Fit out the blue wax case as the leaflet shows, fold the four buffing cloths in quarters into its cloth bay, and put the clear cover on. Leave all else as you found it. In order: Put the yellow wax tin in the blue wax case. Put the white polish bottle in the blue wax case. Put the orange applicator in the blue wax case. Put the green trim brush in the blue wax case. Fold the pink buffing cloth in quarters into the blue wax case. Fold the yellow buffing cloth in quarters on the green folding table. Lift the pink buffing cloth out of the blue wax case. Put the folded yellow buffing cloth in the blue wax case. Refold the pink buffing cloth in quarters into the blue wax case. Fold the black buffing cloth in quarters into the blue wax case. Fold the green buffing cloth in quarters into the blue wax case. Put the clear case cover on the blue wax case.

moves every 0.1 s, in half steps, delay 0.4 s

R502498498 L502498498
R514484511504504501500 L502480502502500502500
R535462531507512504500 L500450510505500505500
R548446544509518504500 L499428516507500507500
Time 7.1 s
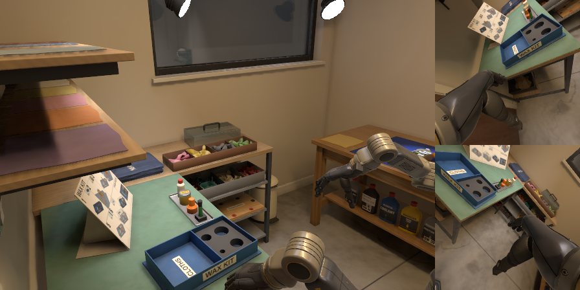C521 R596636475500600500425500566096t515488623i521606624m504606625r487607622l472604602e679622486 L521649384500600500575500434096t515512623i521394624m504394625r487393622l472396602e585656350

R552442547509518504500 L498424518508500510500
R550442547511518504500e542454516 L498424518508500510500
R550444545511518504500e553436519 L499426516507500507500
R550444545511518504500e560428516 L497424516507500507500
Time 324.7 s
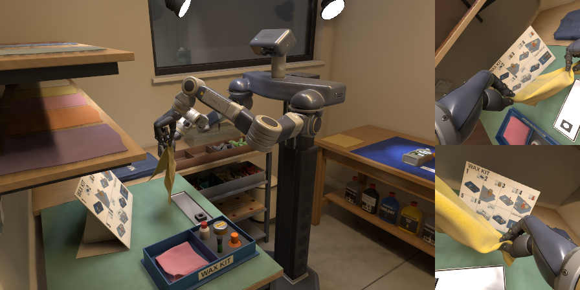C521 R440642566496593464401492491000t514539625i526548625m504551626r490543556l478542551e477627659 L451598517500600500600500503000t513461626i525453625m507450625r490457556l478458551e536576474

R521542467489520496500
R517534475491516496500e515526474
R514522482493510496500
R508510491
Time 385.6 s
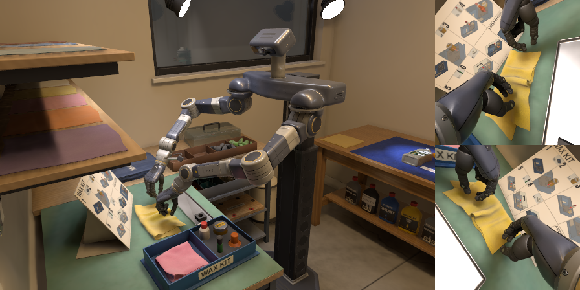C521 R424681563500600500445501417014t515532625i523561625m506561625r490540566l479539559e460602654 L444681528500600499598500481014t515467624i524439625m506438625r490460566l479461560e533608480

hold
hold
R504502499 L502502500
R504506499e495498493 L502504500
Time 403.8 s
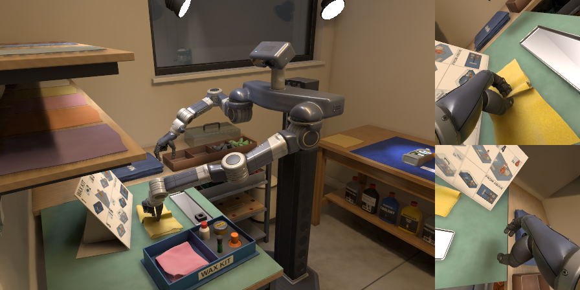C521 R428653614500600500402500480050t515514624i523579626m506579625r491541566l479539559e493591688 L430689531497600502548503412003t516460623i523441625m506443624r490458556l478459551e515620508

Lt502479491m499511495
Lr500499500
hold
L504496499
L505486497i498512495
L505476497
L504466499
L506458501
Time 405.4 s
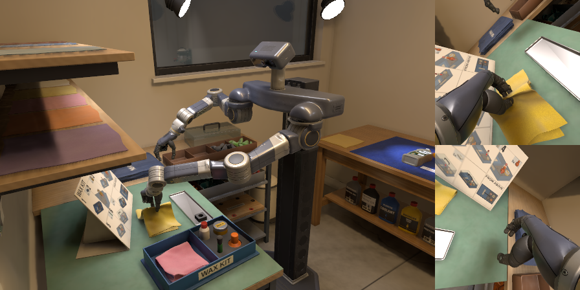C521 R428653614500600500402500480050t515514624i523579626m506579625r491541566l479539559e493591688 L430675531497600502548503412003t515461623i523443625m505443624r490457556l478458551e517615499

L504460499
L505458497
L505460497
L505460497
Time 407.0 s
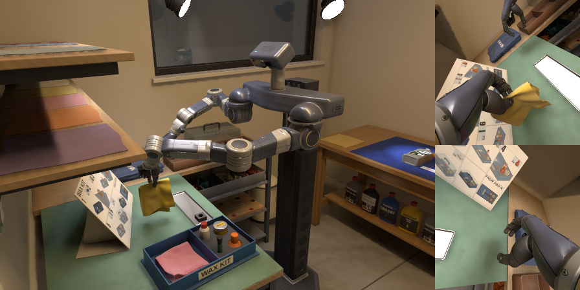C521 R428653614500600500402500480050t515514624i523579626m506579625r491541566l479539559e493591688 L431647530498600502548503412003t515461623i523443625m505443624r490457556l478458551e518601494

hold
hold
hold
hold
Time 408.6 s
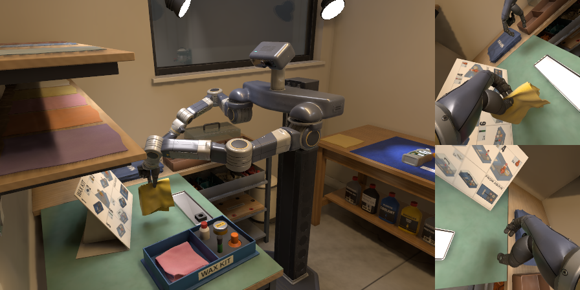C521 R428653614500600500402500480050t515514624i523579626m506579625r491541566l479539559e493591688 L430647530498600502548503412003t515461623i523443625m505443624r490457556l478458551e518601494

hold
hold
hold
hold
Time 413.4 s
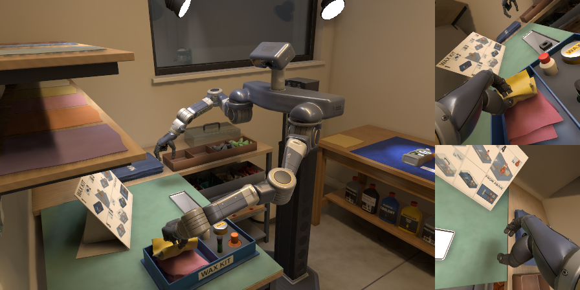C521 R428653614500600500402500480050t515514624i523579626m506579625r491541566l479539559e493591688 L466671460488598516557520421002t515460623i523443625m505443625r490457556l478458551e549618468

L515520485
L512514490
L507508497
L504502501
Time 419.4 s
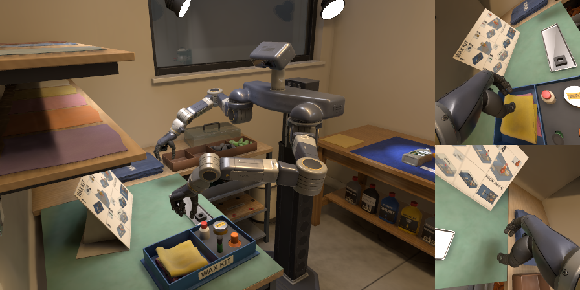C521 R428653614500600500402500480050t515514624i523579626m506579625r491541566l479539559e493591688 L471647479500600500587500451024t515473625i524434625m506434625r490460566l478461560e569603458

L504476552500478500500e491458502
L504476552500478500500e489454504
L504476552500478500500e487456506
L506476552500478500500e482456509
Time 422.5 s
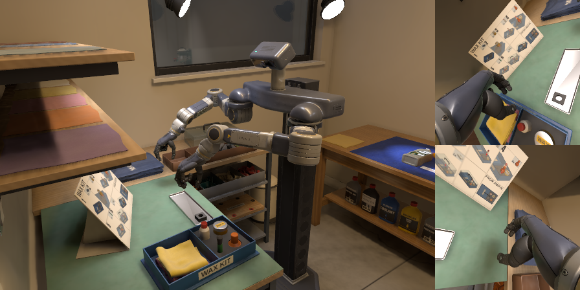C521 R428653614500600500402500480050t515514624i523579626m506579625r491541566l479539559e493591688 L471639503500600500600500494034t515477625i524429625m506429625r490460566l478461560e565586459

L498536459
L498534459500500502500
L498534461e509520498
L498536461500502502500
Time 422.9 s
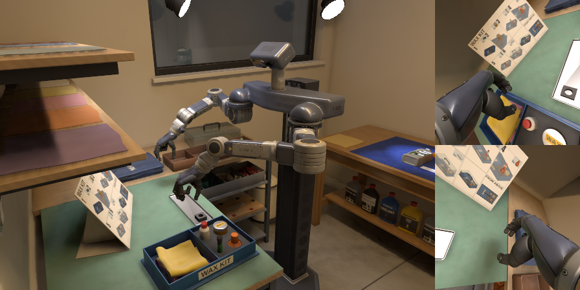C521 R428653614500600500402500480050t515514624i523579626m506579625r491541566l479539559e493591688 L471646495499600500600501494034t515478625i524429625m506429625r490460566l478461560e569591458

L498538461
L499542463500500502500
L498544467
L499546473
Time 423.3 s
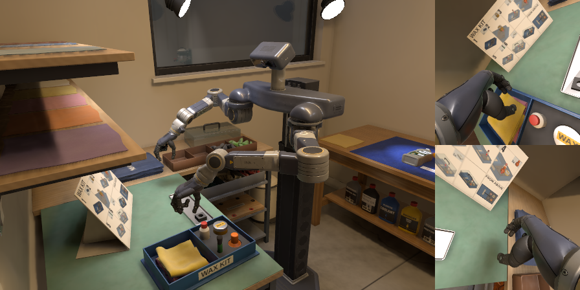C521 R428653614500600500402500480050t515514624i523579626m506579625r491541566l479539559e493591688 L470654486498600500600502493034t515478625i524429625m506429625r490460566l478461560e571597457

L500548480e495526503
L499550484e497526504
L498550487e493528505
L500548490e495528505
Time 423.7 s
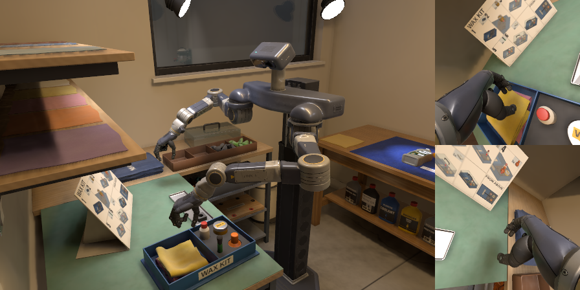C521 R428653614500600500402500480050t515514624i523579626m506579625r491541566l479539559e493591688 L469665478497600500600503493034t515478625i524429625m506429625r490460566l478461560e572604458

L502538492e499522504
L503528496
L502516500
hold
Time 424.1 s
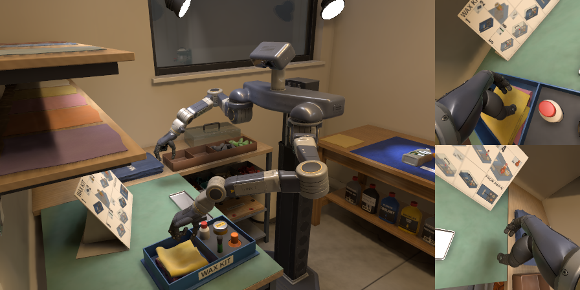C521 R428653614500600500402500480050t515514624i523579626m506579625r491541566l479539559e493591688 L468675475497600500600503493034t515478625i524429625m506429625r490460566l478461560e571610459

hold
hold
hold
hold
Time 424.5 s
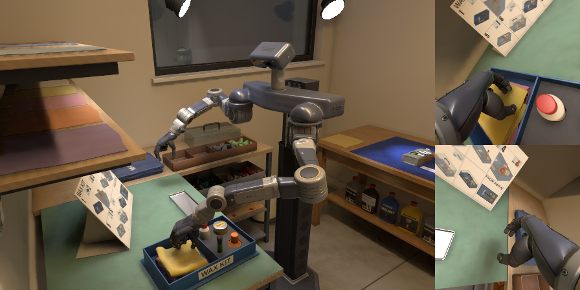C521 R428653614500600500402500480050t515514624i523579626m506579625r491541566l479539559e493591688 L468680474497600500600503493034t515478625i524429625m506429625r490460566l478461560e571612459

L502496500
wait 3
L502502500
L502504500
L502506500
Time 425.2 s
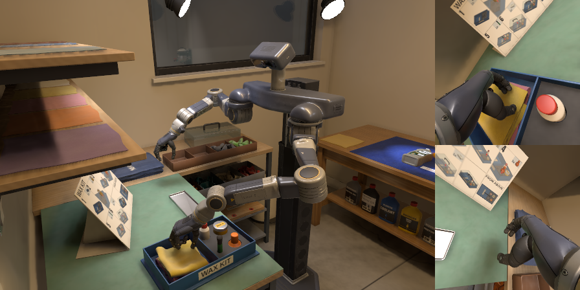C521 R428653614500600500402500480050t515514624i523579626m506579625r491541566l479539559e493591688 L468680474497600500600503493034t515478625i524429625m506429625r490460566l478461560e571612459

L502506500
L502506500
L502504500
L502502500
hold
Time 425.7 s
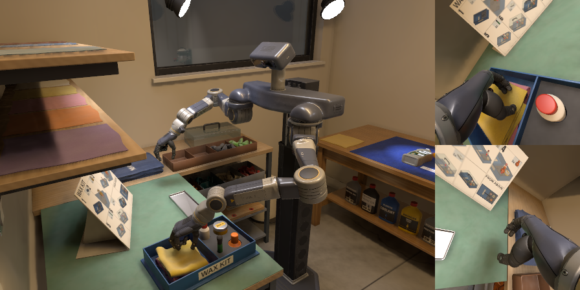C521 R428653614500600500402500480050t515514624i523579626m506579625r491541566l479539559e493591688 L468681474497600500600503493034t515478625i524429625m506429625r490460566l478461560e571613459

hold
hold
hold
hold
hold
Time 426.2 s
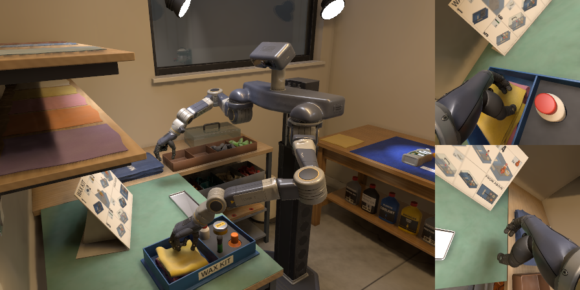C521 R428653614500600500402500480050t515514624i523579626m506579625r491541566l479539559e493591688 L468682474497600500600503493034t515478625i524429625m506429625r490460566l478461560e571613459

hold
L502500500t500495500i500503500m500503500
L502502500t500493500i500505500m500504500
Lm500504500
Lt500495500i500505500m500505500
Lt500495500i500505500m500505500
Li500505500m500505500
Lt500495500i500505500m500505500
Lt500495500i500505500m500505500
Lt500495500i500506500m500505500
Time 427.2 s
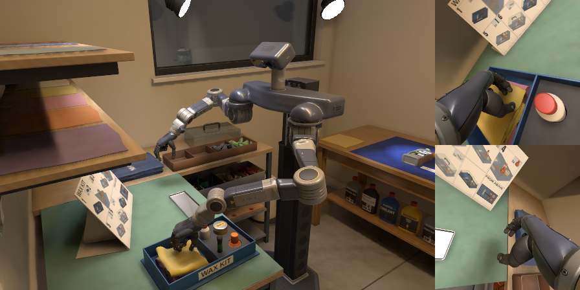C521 R428653614500600500402500480050t515514624i523579626m506579625r491541566l479539559e493591688 L468682474497600500600503493020t515470625i524436625m506435625r490460566l478461560e570613459

Lt500494500i500506500m500505500
Lt500494500i500506500m500505500
Lt500494499i499506499m500505500
Lt500492499i499506499m500505500
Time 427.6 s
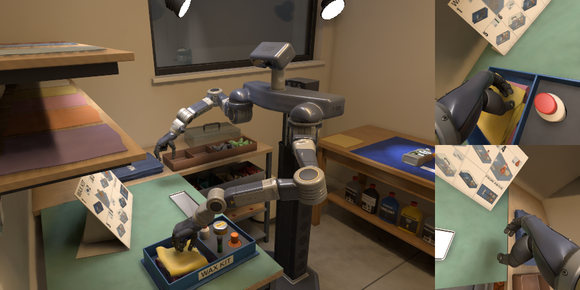C521 R428653614500600500402500480050t515514624i523579626m506579625r491541566l479539559e493591688 L468682474497600500600503493010t515466625i524441626m506441625r490460566l478461560e570613459

Li500506499m500505500
Lm500506500
Li499502499m500501499
Lt501490496i498505498m499505497r500500499l501500499
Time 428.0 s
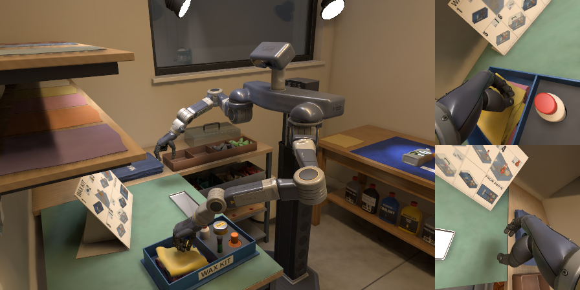C521 R428653614500600500402500480050t515514624i523579626m506579625r491541566l479539559e493591688 L468682474497600500600503493000t515460625i524448625m506447625r490460566l478461560e570613459

Lt501482493i497508497m499508495r500500497l501500497
Lt502478491i497511496m499511494
Lr500500497
Li496510496r500500497l501500497
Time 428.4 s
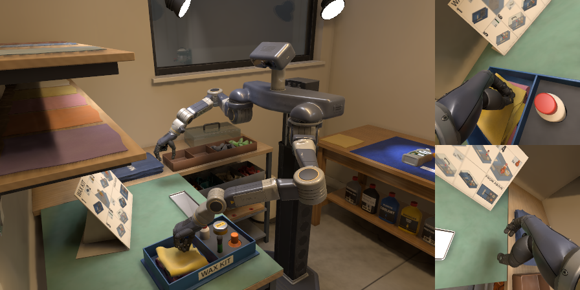C521 R428653614500600500402500480050t515514624i523579626m506579625r491541566l479539559e493591688 L468682474497600500600503493000t515457625i524450625m506449626r490460566l479461559e570613459

Lt501479492
Lm497510495r500500497
Lr500500497l500500498
Ll500500498
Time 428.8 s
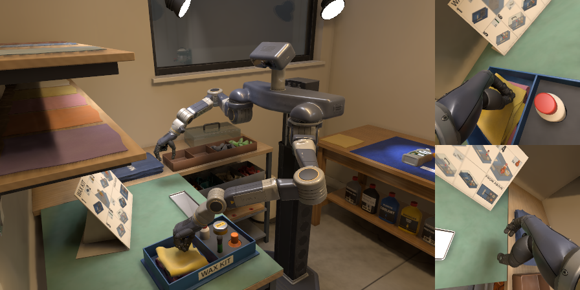C521 R428653614500600500402500480050t515514624i523579626m506579625r491541566l479539559e493591688 L468682474497600500600503493000t516456625i525452625m508451625r490460563l479461556e570613459

hold
L502496498t502489495i499501500m501503497r500499500l500500501
L501492496t501509500i500489501m501487501r500500504
L501492496t501523500i501478500m501474502r500499507l500500505
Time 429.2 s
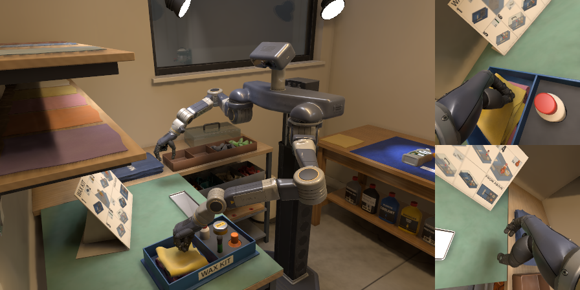C521 R428653614500600500402500480050t515514624i523579626m506579625r491541566l479539559e493591688 L468682474497600500600503493000t514455625i524451625m505451625r490461559l479461554e570613459

L502494498t501521501i500478500m500480501r499499505
L502496500t500519500i500484499m500486499r500499503
Lr500500502l500500502
Lr500500501l500500502
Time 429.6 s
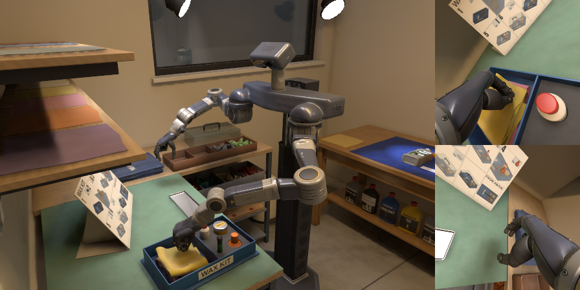C521 R428653614500600500402500480050t515514624i523579626m506579625r491541566l479539559e493591688 L468681473497600500600503493006t515462624i524442626m506439626r490460562l479461555e571613459

Li500499500
hold
hold
hold
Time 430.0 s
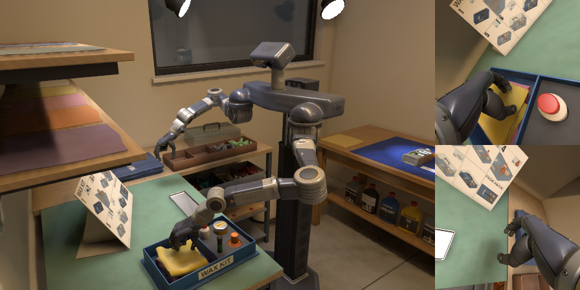C521 R428653614500600500402500480050t515514624i523579626m506579625r491541566l479539559e493591688 L468681473497600500600503493039t515480624i524426625m506426625r490460566l479461559e571613459

hold
L502504500
L502508500
L502510500
L502510500
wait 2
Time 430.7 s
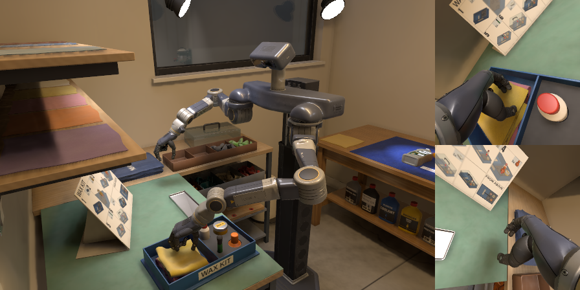C521 R428653614500600500402500480050t515514624i523579626m506579625r491541566l479539559e493591688 L468682473497600500600503493040t515480624i524426625m506425625r490460566l478461560e571614459

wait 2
Lt499500500
Lm501501500
hold
Li499499500
Lt500495500i500505500m500505500
hold
Lt500495500m499505500
Lt500495500i500505500m500505500
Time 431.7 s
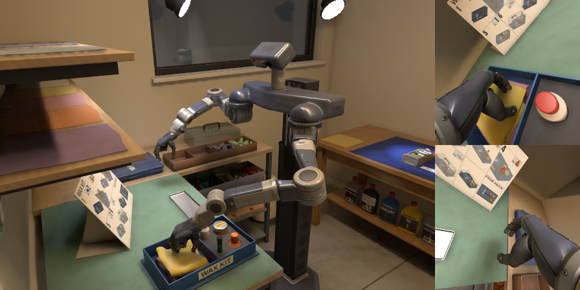C521 R428653614500600500402500480050t515514624i523579626m506579625r491541566l479539559e493591688 L468683473497600500600503493040t515481624i524426625m507426625r490460566l478461560e570614460

Lt500495500i500505500m500505500
Lt500495500i500505500m500505500
Lt500494500i500506500m500505500
Lt500494500i500506500m500505500
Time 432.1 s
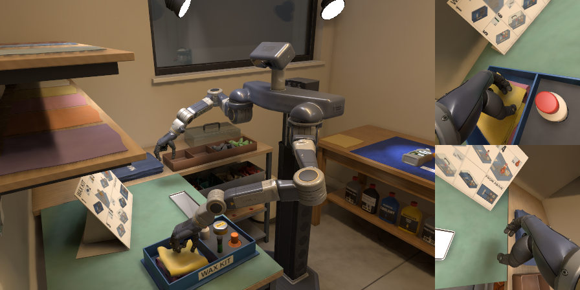C521 R428653614500600500402500480050t515514624i523579626m506579625r491541566l479539559e493591688 L468683473497600500600503493031t515477625i524431625m506431625r490460566l478461560e570614460

Lt500494500i500506500m500505500
Lt500493500i500506500m500506500
Lt500493500i500506500m500506500
Lt500492499i499507499m500506499
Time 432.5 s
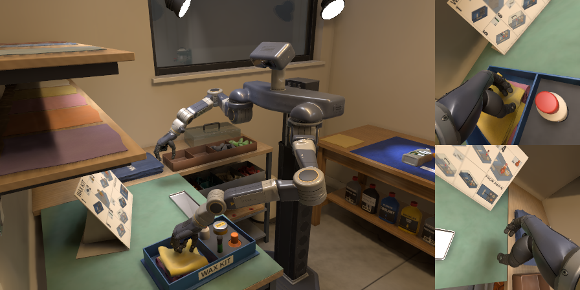C521 R428653614500600500402500480050t515514624i523579626m506579625r491541566l479539559e493591688 L468683473497600500600503493018t515471625i524438626m507438626r490460566l478461560e570614460

Lt500492499i499507499m500506499
Lt500492499i500507499m500506499
Lt500492499m500506500
Lt500497499i499507499m499506500
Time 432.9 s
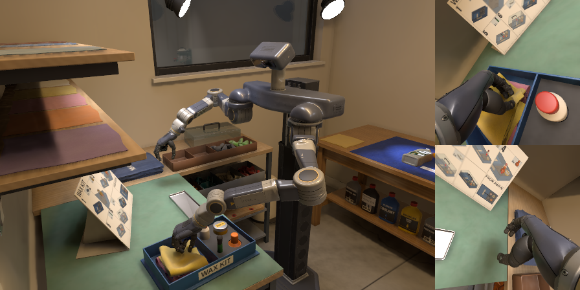C521 R428653614500600500402500480050t515514624i523579626m506579625r491541566l479539559e493591688 L468683473497600500600503493007t515466625i524444626m507443626r490460566l478461560e570614460

Lm499507499
Lt501487496m499506497
Lt502475491i497509496m499509493r500500497l501500498
Lt504465486i495513494m499513491
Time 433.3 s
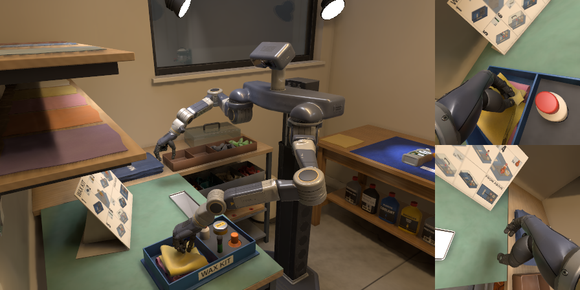C521 R428653614500600500402500480050t515514624i523579626m506579625r491541566l479539559e493591688 L468683473497600500600503493002t515465626i525449626m507448627r490460566l478461560e570614460

Lt504465485i495514493m498514491r500500497l501500497
Li496515493m500514492r500500497l501500497
L502500498i498517493r500500497
Lr500500497l500500498
Li496515493r500500497l500500498
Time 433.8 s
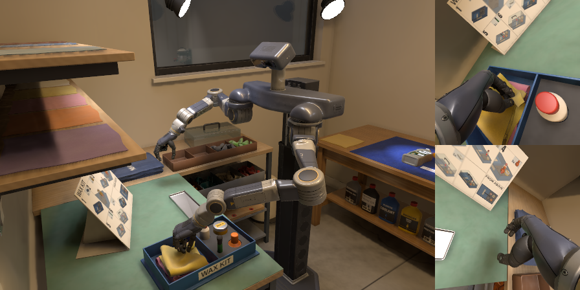C521 R428653614500600500402500480050t515514624i523579626m506579625r491541566l479539559e493591688 L468683473497600500600503493000t513462625i522448626m503449625r490460564l479461558e570614460

Li493511495m500515492l500500498
Lr500499497l500499498
Li495513494l500499498
hold
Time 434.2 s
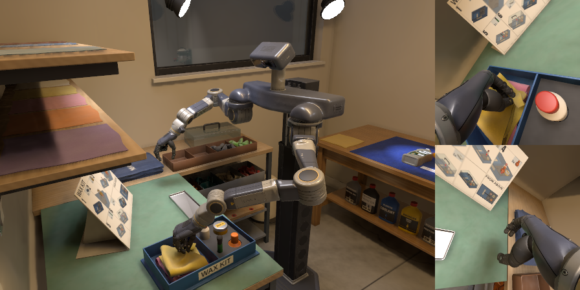C521 R428653614500600500402500480050t515514624i523579626m506579625r491541566l479539559e493591688 L468683473497600500600503493000t514461625i527452625m505448626r490460560l479461555e570614460

Lr500499499l500499499
Lt504468485m499516491
Lr499499499l500499499
Lr499499499
